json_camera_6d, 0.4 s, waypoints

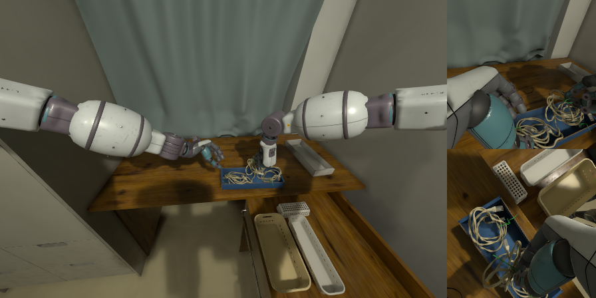R 173 55 770, -34 21 92, 26 96 -12, 0, tips 22 50 152, 26 66 154, 9 56 78. L -20 58 708, 64 66 38, -12 58 -81, 41, tips 21 -27 153, 30 -88 154, 6 -89 154. Base. Head 0 36. Camera 751, 0 -81 -58
{"right": {"position": [0.173, 0.055, 0.770], "rotation": [0.903, -0.201, 0.380, 0.263, 0.957, -0.120], "gripper": 0.000, "thumb": [0.022, 0.050, 0.152], "index": [0.026, 0.066, 0.154], "middle": [0.009, 0.056, 0.078]}, "left": {"position": [-0.020, 0.058, 0.708], "rotation": [0.758, -0.471, -0.451, -0.119, 0.580, -0.806], "gripper": 0.041, "thumb": [0.021, -0.027, 0.153], "index": [0.030, -0.088, 0.154], "middle": [0.006, -0.089, 0.154]}, "base": [0.000, 0.000, 0.000], "head": [0.002, 0.621]}

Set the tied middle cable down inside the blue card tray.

{"right": {"position": [0.170, 0.062, 0.775], "rotation": [0.986, 0.136, 0.096, -0.120, 0.980, -0.156], "gripper": 0.000, "thumb": [0.023, 0.058, 0.149], "index": [0.027, 0.059, 0.151], "middle": [0.009, 0.056, 0.078]}, "left": {"position": [-0.020, 0.059, 0.708], "rotation": [0.759, -0.471, -0.449, -0.118, 0.579, -0.807], "gripper": 0.040, "thumb": [0.021, -0.027, 0.153], "index": [0.030, -0.089, 0.154], "middle": [0.006, -0.089, 0.154]}, "base": [0.000, 0.000, 0.000], "head": [0.002, 0.620]}
